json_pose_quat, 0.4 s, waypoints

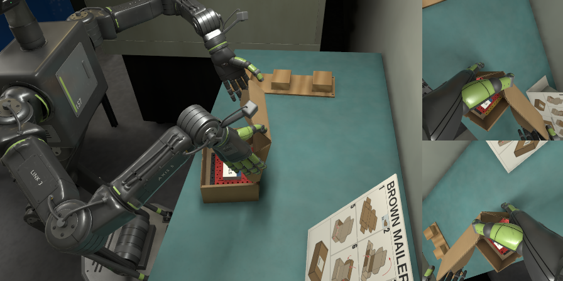R 555 -108 1095, 9 92 -37, 43 -37 -82, 75, tips 66 59 104, 27 143 97, 4 153 102, -19 145 98, -39 124 85. L 540 57 1096, 25 -89 -37, -35 -44 83, 72, tips 75 -62 97, 27 -144 97, 5 -153 101, -19 -146 96, -39 -125 84. Base. Camera 614 -738 1690, -16 70 -69, 99 12 -11
{"right": {"position": [0.555, -0.108, 1.095], "rotation": [0.538, -0.812, -0.160, -0.158], "gripper": 0.075, "thumb": [0.066, 0.059, 0.104], "index": [0.027, 0.143, 0.097], "middle": [0.004, 0.153, 0.102], "ring": [-0.019, 0.145, 0.098], "little": [-0.039, 0.124, 0.085]}, "left": {"position": [0.540, 0.057, 1.096], "rotation": [0.523, 0.823, -0.082, 0.206], "gripper": 0.072, "thumb": [0.075, -0.062, 0.097], "index": [0.027, -0.144, 0.097], "middle": [0.005, -0.153, 0.101], "ring": [-0.019, -0.146, 0.096], "little": [-0.039, -0.125, 0.084]}, "base": [0.000, 0.000, 0.000]}

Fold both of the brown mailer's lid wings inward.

{"right": {"position": [0.555, -0.105, 1.095], "rotation": [0.544, -0.808, -0.161, -0.158], "gripper": 0.076, "thumb": [0.070, 0.057, 0.104], "index": [0.027, 0.143, 0.096], "middle": [0.005, 0.153, 0.103], "ring": [-0.014, 0.138, 0.104], "little": [-0.041, 0.128, 0.078]}, "left": {"position": [0.540, 0.055, 1.096], "rotation": [0.529, 0.819, -0.084, 0.206], "gripper": 0.071, "thumb": [0.076, -0.062, 0.096], "middle": [0.004, -0.153, 0.102], "ring": [-0.016, -0.136, 0.106], "little": [-0.040, -0.126, 0.081]}}
